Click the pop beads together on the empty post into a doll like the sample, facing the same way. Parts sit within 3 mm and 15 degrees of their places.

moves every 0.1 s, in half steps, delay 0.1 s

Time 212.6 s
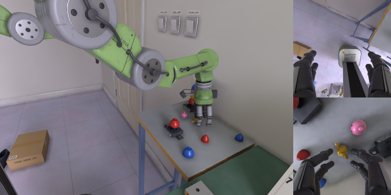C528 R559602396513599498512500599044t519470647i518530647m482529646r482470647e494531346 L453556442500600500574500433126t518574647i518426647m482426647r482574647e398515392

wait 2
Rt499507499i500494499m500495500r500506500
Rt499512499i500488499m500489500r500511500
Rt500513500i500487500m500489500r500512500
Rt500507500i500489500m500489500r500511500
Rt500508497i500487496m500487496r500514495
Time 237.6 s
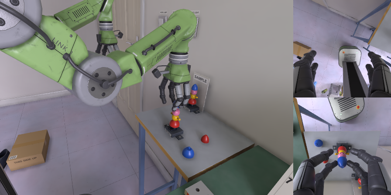C528 R523574379500600500451500587042t518471647i518529647m482519649r482481649e471531326 L453556442500600500574500433126t518574647i518426647m482426647r482574647e399515393

R499512498
R498510499
R498508499
R498506499
hold
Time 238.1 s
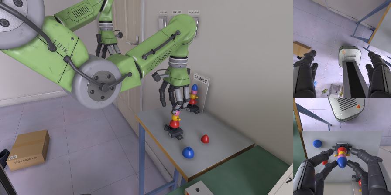C528 R523576379500600500451500587042t518471647i518529647m482519649r482481649e471532326 L453556442500600500574500433126t518574647i518426647m482426647r482574647e399515393

hold
R499514498
R499522498
R498524499
R498520499
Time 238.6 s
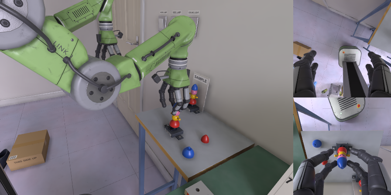C528 R523578379501600500451500587042t518471647i518529647m482519648r482480649e470533326 L453556442500600500574500433126t518574647i518426647m482426647r482574647e399515393

R499514496
hold
hold
hold
R498502499m500512500r500487500
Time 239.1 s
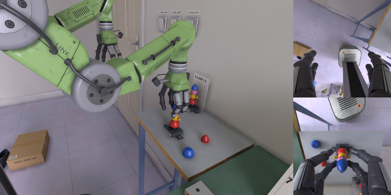C528 R523580379500600500451500587042t518471647i518529647m482518648r482481649e470533325 L453556442500600500574500433126t518574647i518426647m482426647r482574647e399515393

Rr500488500
Rm500511499r500488500
Rm500511499r500490499
Rm500505499r500497499
Rm500502500r500500499
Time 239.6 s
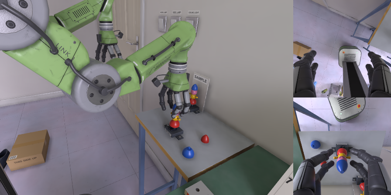C528 R523581379500600500451500587042t518471647i518529647m482530648r482469648e470534325 L453556443500600500574500433126t518574647i518426647m482426647r482574647e399515393

Rm500499499r500502499
hold
hold
R510494505t500501500i500498500m500498500r500502500
R520488511t500505499i500492498m500493499r500508498
R527482515t500501500i500499500m500498500r500503500
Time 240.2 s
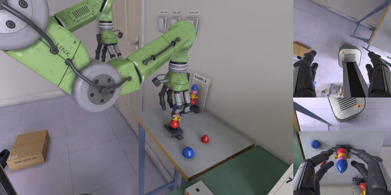C528 R524580379500600500451500587041t518471647i518529647m482531646r482469647e471533326 L453556442500600500574500433126t518574647i518426647m482426647r482574647e399515393

R527482515m500498500r500501500
R522484512
R515490508
Rt500499500
hold
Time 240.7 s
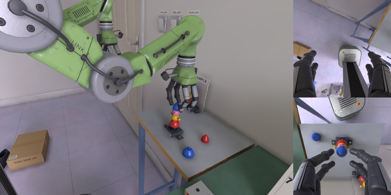C528 R531577383500600500451500587039t518473647i518527647m482528646r482473647e477531331 L453556443500600500574500433126t518574647i518426647m482426647r482574647e399515393

R498498499
hold
Rt500503500i500497500m500498500r500503500
Rt500509500i500491500m500492500r500508500
Rt500512500i500488500m500489500r500512500
